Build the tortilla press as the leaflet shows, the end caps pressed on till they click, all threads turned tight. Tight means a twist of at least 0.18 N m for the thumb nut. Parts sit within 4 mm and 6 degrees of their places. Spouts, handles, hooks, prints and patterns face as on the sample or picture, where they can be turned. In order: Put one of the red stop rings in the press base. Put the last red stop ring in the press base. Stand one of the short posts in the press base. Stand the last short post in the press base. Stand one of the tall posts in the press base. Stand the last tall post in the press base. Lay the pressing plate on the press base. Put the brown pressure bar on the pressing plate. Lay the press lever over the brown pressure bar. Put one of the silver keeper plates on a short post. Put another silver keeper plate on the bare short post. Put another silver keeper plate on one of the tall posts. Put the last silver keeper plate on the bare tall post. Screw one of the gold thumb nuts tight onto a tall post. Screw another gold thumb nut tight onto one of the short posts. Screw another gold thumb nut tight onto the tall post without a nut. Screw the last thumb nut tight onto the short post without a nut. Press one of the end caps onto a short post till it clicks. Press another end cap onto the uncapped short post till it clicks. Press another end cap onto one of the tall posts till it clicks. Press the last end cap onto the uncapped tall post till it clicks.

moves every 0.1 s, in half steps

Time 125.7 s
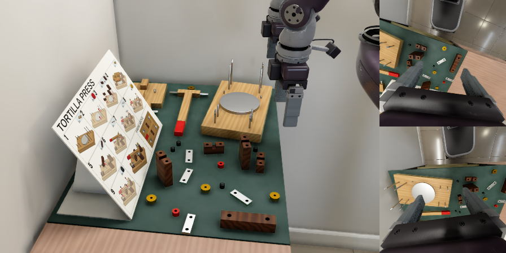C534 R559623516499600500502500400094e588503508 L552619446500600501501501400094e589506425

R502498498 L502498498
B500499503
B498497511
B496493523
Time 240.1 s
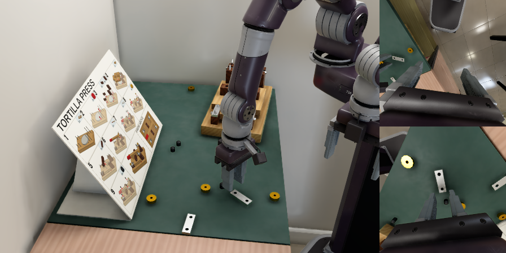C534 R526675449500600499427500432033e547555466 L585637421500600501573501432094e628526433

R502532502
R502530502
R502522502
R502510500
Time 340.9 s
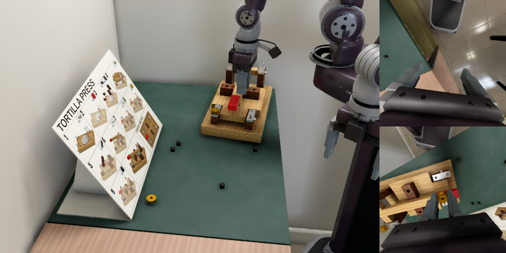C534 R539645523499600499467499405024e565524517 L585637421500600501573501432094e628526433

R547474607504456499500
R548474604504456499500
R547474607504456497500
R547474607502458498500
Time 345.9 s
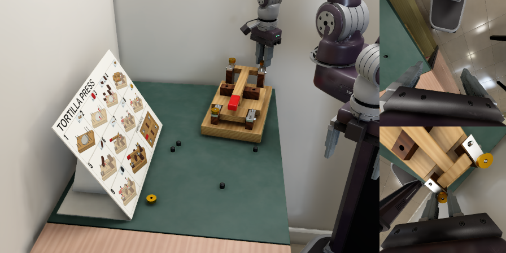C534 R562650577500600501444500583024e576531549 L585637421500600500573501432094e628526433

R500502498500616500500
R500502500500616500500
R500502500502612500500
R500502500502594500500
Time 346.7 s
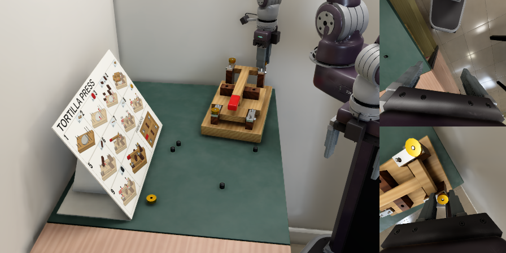C534 R562651577500600500551500586032e576531550 L585637422500600500573500432094e628526433

R502498498502496500500
R504498497502476500500
R502498498500448500500
R502498498500416500500
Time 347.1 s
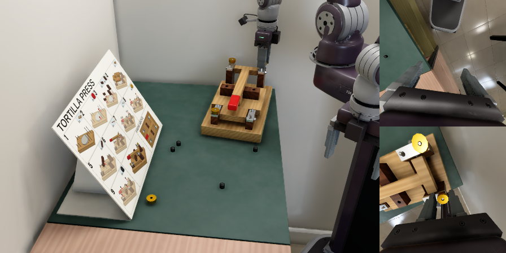C534 R562651577500600501536499593032e576531549 L585637421500600500573501432094e628526433

R500498498500390500500
R502498498500378500500
R502498498498376500500
R502498500498376500500
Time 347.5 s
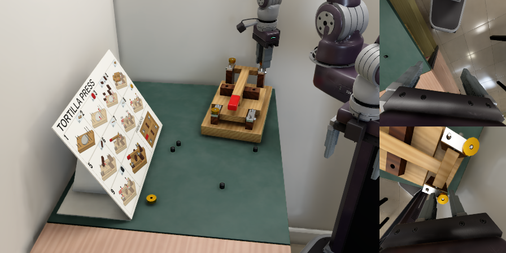C534 R562651577500600501456499590032e576531549 L585637421500600500573501432094e628526433

R502498500500376500500
R502498498500378500500
R502498498500374500500
R502498498500374500500
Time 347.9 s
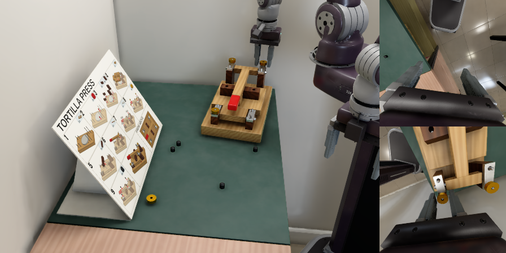C534 R562651577500600501402500521032e576531549 L585637421500600500573501432094e628526433

R502500500500376500500
R502498500500378500500
R502498500500376498500
R502498498500374498500
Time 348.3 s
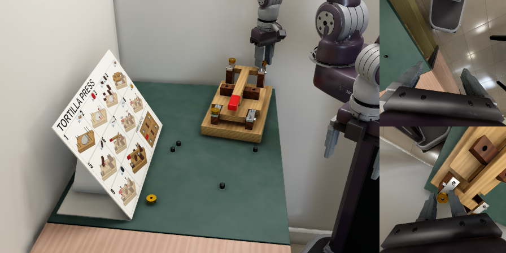C534 R562651577500600501422501438032e576531549 L585637421500600500573501432094e628526433

R502500498500374500500
R502498498498376500500
R502498500500380500500
R502498500500400500500
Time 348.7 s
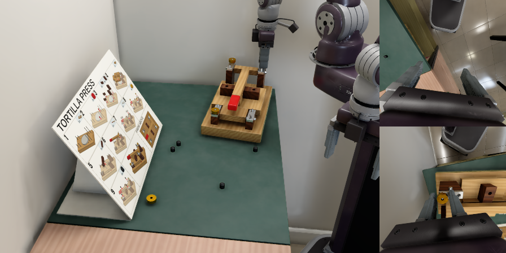C534 R562651577500600501499501400032e576531550 L585637421500600500573501432094e628526433

R502498500500428500500
R502498500500462500500
R502498498500486500500
hold
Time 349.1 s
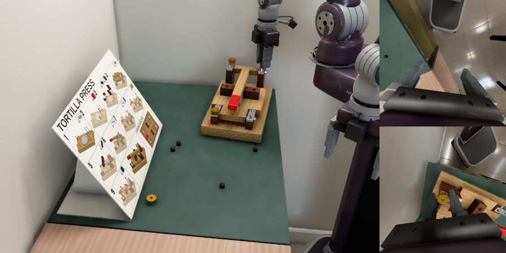C534 R563651577500600501533500406032e576531550 L585637421500600500573501432094e628526433

hold
R500498500500500500468
R500496500500504500500
R500496498500526500500
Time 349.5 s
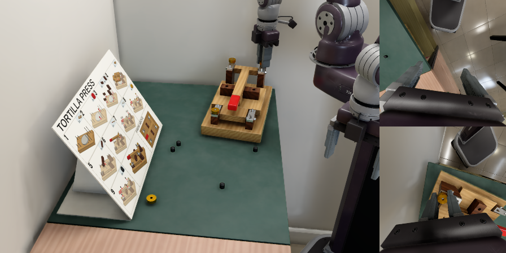C534 R562651577500600500532500405024e576531550 L585637421500600500573501432094e628526433

R500496498502552500500
R500496498502584500500
R500496498502610500500
R500496498502622500500
